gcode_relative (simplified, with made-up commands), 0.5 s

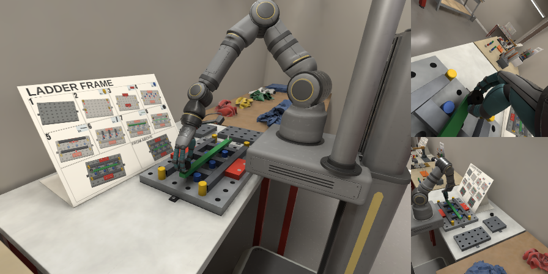R 329 271 66, 0 0 -100, -4 100 0, 28, tips 12 18 104, 20 59 105, 6 60 105. Base. Camera -10 747 388, 46 -81 -37, -86 -51 3

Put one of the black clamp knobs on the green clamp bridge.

G91 G1 X0.0 Y0.0 Z0.0 A0.0 B-0.4 C-0.3 S39.5
M100 (thumb) -0.2 -12.1 1.0
M100 (index) 0.0 10.4 1.4
M100 (middle) 0.2 10.2 1.3
M100 (base) 0.0 0.3 0.0
